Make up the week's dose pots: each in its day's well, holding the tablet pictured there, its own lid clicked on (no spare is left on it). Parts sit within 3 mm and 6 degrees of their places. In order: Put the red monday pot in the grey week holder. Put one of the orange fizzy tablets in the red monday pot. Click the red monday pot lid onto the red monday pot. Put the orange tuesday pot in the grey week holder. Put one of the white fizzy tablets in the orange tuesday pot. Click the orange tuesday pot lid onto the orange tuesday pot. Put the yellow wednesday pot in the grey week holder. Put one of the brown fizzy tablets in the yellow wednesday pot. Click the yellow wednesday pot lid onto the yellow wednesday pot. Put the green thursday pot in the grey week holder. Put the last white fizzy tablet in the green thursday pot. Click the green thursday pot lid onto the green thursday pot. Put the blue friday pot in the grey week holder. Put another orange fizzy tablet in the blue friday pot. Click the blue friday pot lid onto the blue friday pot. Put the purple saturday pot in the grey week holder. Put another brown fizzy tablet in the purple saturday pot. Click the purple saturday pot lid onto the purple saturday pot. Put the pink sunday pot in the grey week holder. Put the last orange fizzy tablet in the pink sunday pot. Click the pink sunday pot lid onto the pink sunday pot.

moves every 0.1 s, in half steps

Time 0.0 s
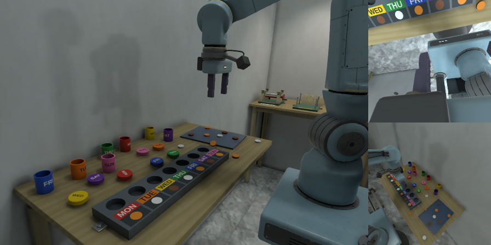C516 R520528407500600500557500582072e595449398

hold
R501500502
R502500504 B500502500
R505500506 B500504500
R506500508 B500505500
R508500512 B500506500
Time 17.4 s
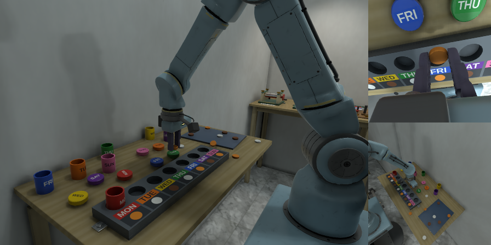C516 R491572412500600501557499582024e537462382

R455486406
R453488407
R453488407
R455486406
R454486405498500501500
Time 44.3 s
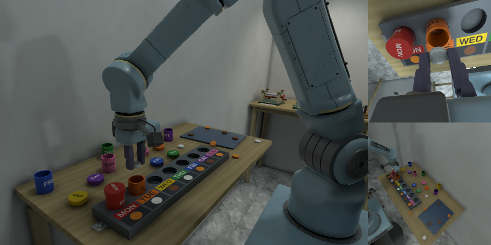C516 R472563368500600500557500582024e535462359

hold
R499524503
R499546503
R501544502
R501528502500500500508
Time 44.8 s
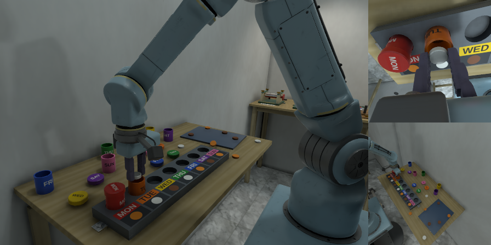C516 R472571368500600500557500582024e531465359

R500512500
R500504500
hold
R499498503499500498500
R497492512492500488500e488508508
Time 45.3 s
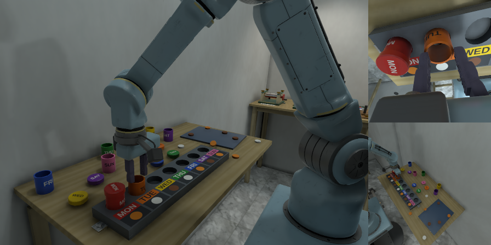C516 R472572369502600499557500582032e530466359

R495484522485500478500
R495480527481500473500
R496480524482500475500
R496488515489500485500
hold
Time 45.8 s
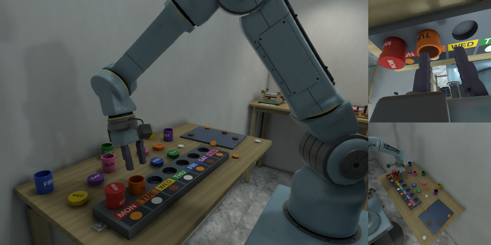C516 R470568374520597486557500582032e523470366

hold
R500500500500500500500
hold
R500500504500500500519
R503504525501500502500
R505506553503500503500
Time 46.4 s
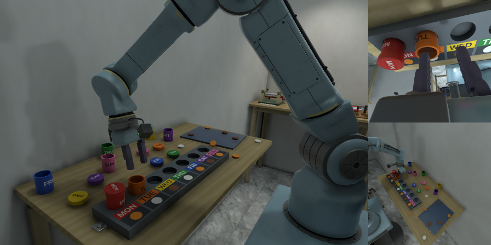C516 R471568376520597486557500582039e523470367

R506508579504500505500
R505512592505500506500
R507512600506500508500
R508510602507500510500
R509510600507500510500
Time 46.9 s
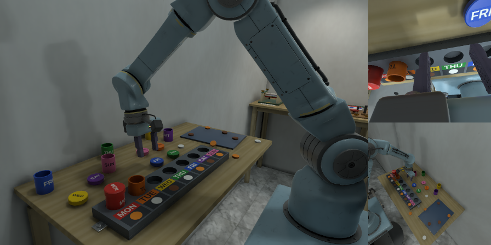C516 R472571401513599491557500582051e523471377

R509512600507500510500
R507512600508500512500
R507512600508500512500
R506510599509500509500
R507510596506502508500
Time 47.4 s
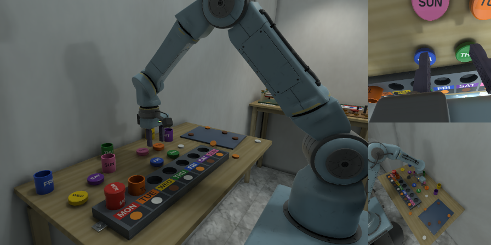C516 R474574429503600498557500582051e523473390

R507510583504502505500
R506506566503500503500
R503504534
R501502511501500502500
hold
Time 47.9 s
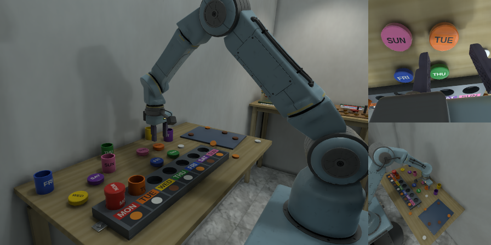C516 R476576443500600500557500582051e522476398

hold
R496516502
R495534503
R495538503
R498532501
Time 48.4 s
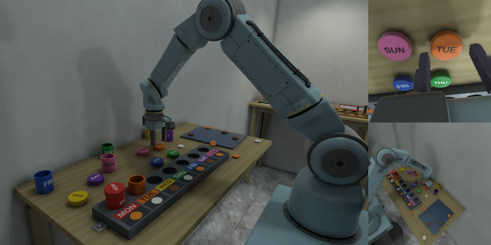C516 R475581444500600500557500582051e520479399

R502522499
R503514503
hold
hold
R500500500500500500487
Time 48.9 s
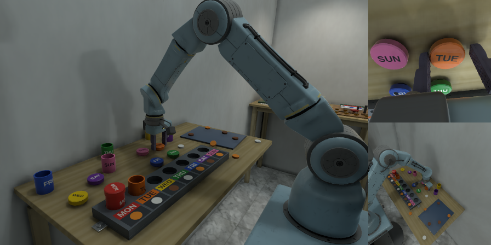C516 R475584444500600500557500582051e519481401

R500500500
hold
hold
hold
hold
R500500500500500500490
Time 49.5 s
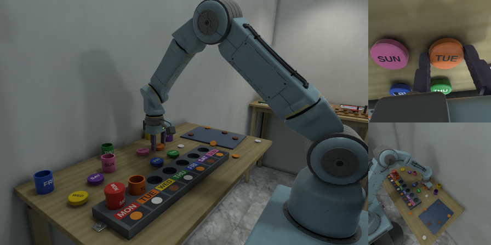C516 R475584444500600500557500582043e519481401

hold
hold
hold
R499476487e504486480
R497456470
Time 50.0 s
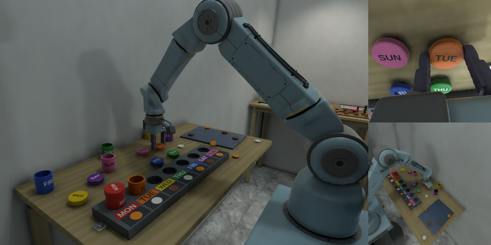C516 R475583443500600500557500582042e519479399

R496456438
R495470414
R495476399
R493478400
R493478400
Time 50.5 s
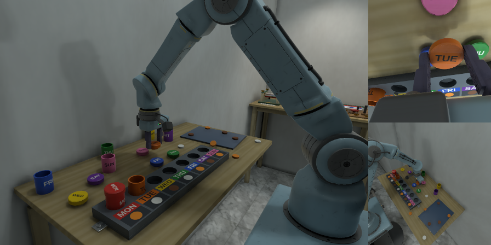C516 R474574420500600500557500582042e524471384

R494478397
R494478397
R492480398
R493480400
R495478399
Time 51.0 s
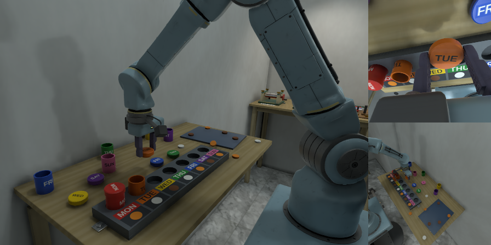C516 R472568392500600500557500582042e530465369

R494478397
R494480401
R495484414
R496488434
R497500464
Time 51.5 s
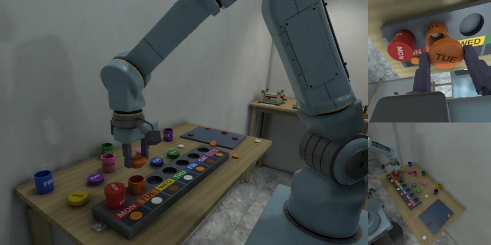C516 R470563368500600500557500582042e534463358

R499510487
R500510500
hold
hold
hold
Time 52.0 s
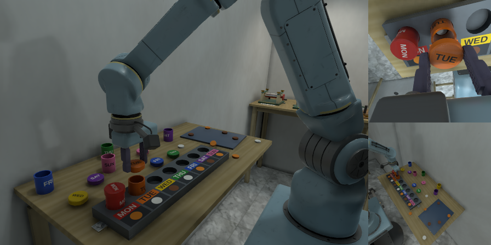C516 R470564366500600500557500582042e534463358

R503520501
R503536501
R500536500
R500526500
R502526499
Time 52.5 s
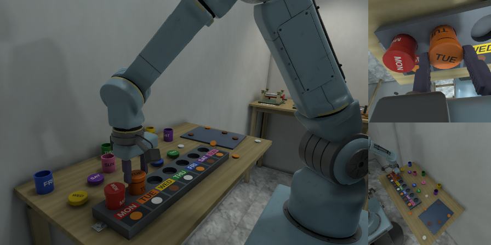C516 R471572366500600500557500582042e530466357

R500530500
R500524500
R500522500
R500504500
R500486500
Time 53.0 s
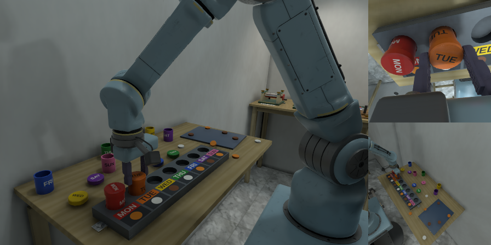C516 R471572366501600500557499582041e529466357

R500482500
hold
hold
hold
R499504498
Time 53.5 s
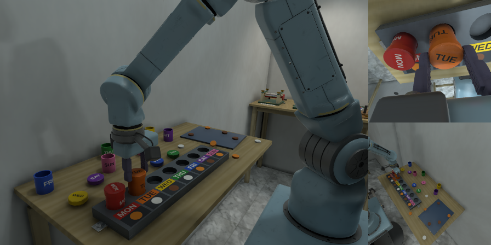C516 R471570367500600500557500582041e531465358

R498510496e495504489
R499510498
R501508497500500500510
R499504498498500501508
hold
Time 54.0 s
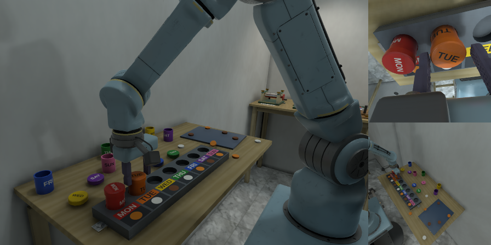C516 R471572366500600500557500582050e529466356

hold
R500498500
R499494498
R497486499
R498466505
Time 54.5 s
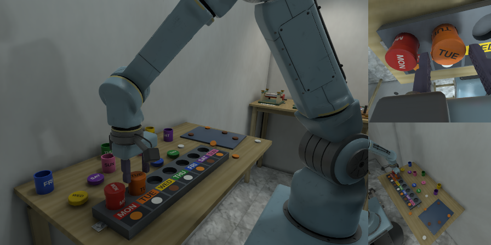C516 R470570366500600500557500582050e530466356

R500452520501500502497
R499464555502500504500
R495486590504500505500
R494500606505500506500
R495504608506500508500
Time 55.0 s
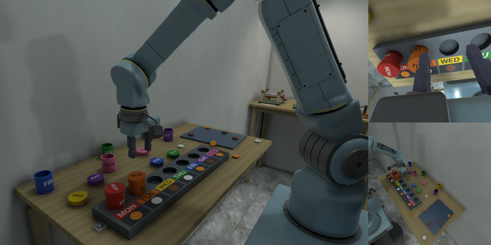C516 R469564386495600503557500582047e533463364

R495506608506500508500
R494506606507500510500
R495506608507500510500
R495506608507500510500
R495506608508500512500
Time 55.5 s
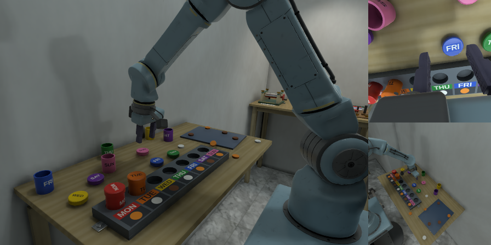C516 R468565416486599509557501582047e530465377

R497506607510500511500
R495506608509502509500
R493506609507502510500
R494506606507500510500
R497504607507500510500
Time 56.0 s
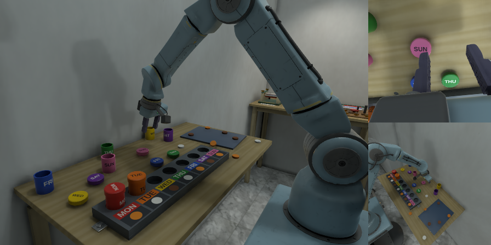C516 R467567446477596516557500582047e528470392

R496506605506500508500
R496506605506500508500
R495506590
R498504567502500504500e493524538
R499502536502500504500
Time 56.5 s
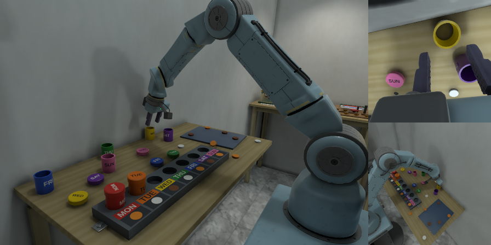C516 R466569469472594519557500582047e526477408

hold
hold
R499500498
R498502501
R493518503
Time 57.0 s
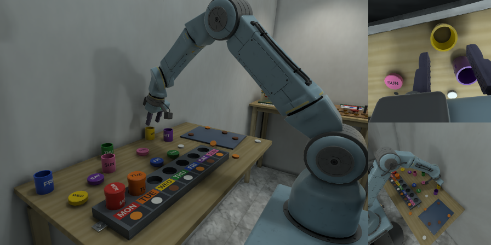C516 R466569470472594519557500582047e526478409

R486536509
R484548512
R485548511
R491534509
R497516508
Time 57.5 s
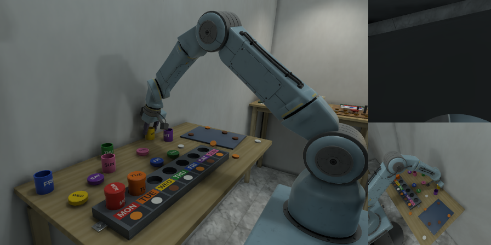C516 R462580472472594519557500582047e521485413

R502504504
hold
hold
R500500500500500500490
hold
hold
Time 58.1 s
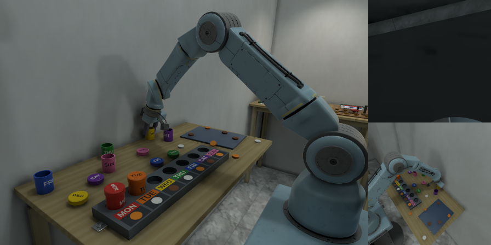C516 R462580473472594519557500582040e521485414

hold
R500500500500500500494
hold
hold
hold
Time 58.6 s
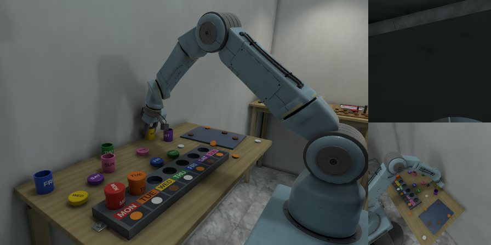C516 R462580473472594519557500582039e521485414

R501480484
R506462464
R512466435
R516482411
R518490397
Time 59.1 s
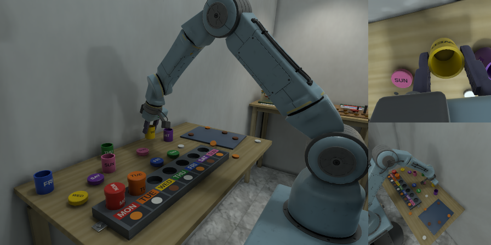C516 R465574457472594520557500582039e525477404

R519490394
R519492394
R519492394
R519490394
R518490397
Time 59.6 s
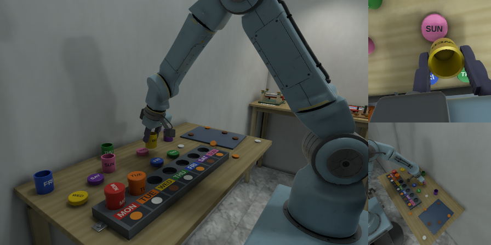C516 R470571427472594520557500582039e530466385

R518492397
R518492395
R519490394
R518490395
R518492397
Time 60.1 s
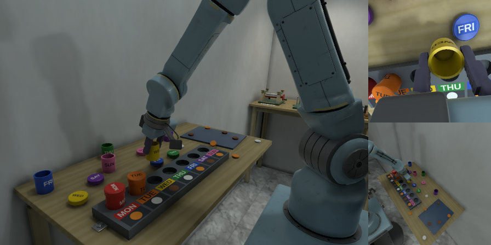C516 R476569398472594519557500582039e537461365

R517492399
R517492413
R512494431
R506506460
R501516484
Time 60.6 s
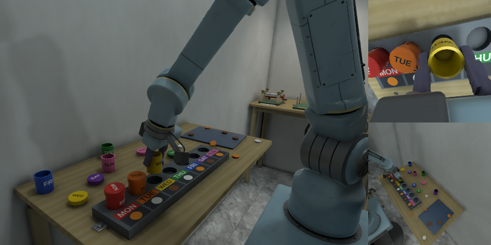C516 R479568380472594520557500582039e543459351

R499514498
hold
hold
hold
R501512502
R501526502
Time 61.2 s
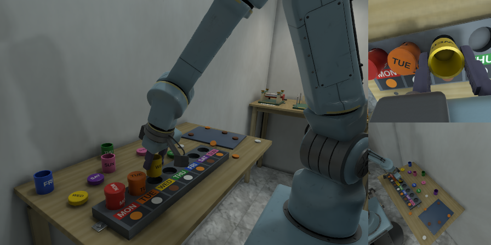C516 R479570381472594519557500582039e541460351

R501528502
R503526501
R502526499
R500526500
R500514500
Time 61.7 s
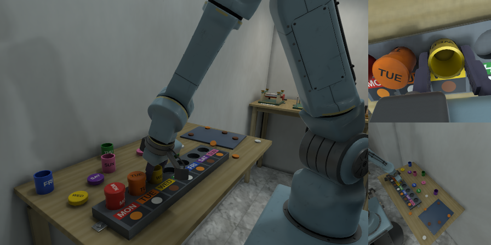C516 R479578381472594519557500582039e535463352

R500504500
hold
hold
R500502500500500500510
R500502500500500500508
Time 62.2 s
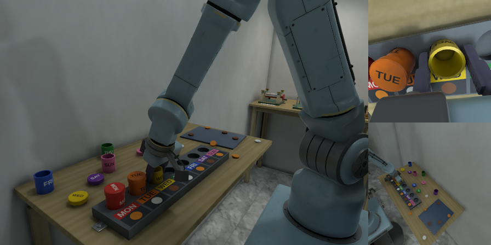C516 R479579381472594520557500582048e535463352

hold
hold
R499496498
R498492496
R497476497
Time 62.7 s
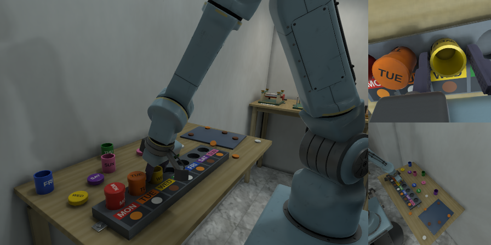C516 R479577380472594519557500582047e536463352

R497452499
R502434510500500500485
R508428527
R513446551498500496500
R520482577497500495500
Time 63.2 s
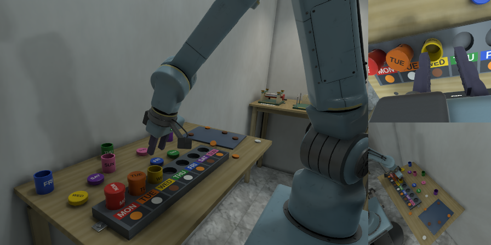C516 R481562388473595519557500582032e548457355

R526508594495500494500
R527514597495500494500
R528514599494500492500
R529516601494500492500
R530516603494500492500
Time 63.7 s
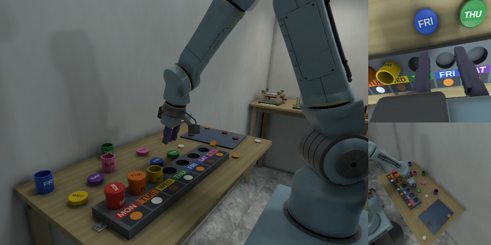C516 R489566415480597513557501582032e544457373

R532514602495500489500
R529514601494500487500
R528514599493500490500e473524556
R529514601493500490500
R531514600493500490500
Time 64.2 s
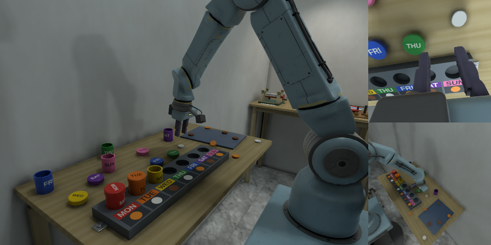C516 R497570443490599506557500582032e538463390

R531514600493500490500
R529514601496500491500
R529514601496500491500
R528514599495502494500
R527516596496502495500
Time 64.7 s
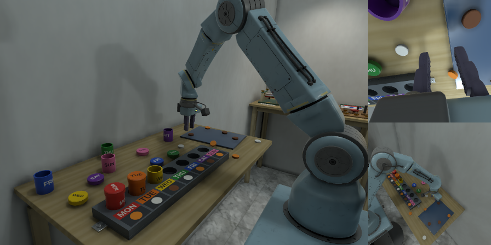C516 R505574471498600501557501582032e533473409

R522516576497500495500
R516514554
R508508527
hold
hold
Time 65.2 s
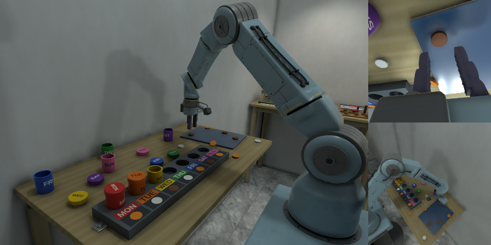C516 R508576481500600500557500582032e533479418

hold
R497518503
R494536507
R494538505
R498528501
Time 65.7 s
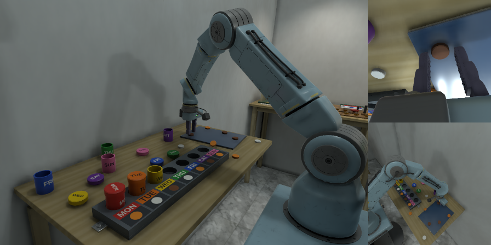C516 R507582482500600500557500582032e531482421

R503518501
R502512504
hold
hold
R500502500500500500491
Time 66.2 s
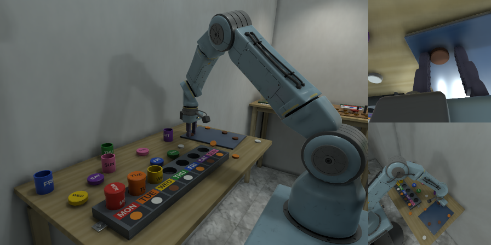C516 R507584482500600500557500582032e530484422

hold
hold
hold
R500502500500500500497
hold
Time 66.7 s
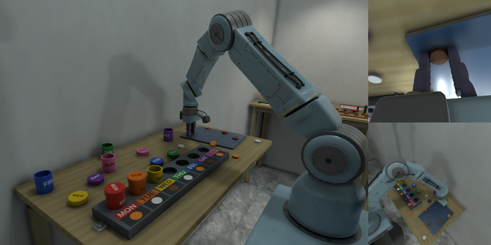C516 R507584482500600500557500582024e530484422

hold
hold
R496486482
R490470459
R481468430e495464441
R476478410
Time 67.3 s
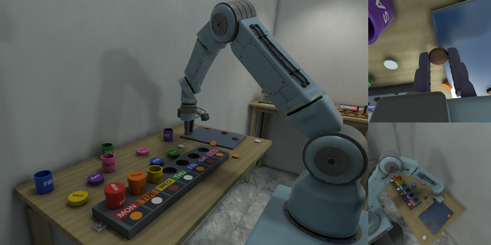C516 R504579471500600500557500582024e530478415

R474482400
R474482400
R473482398
R473482398
R474482400
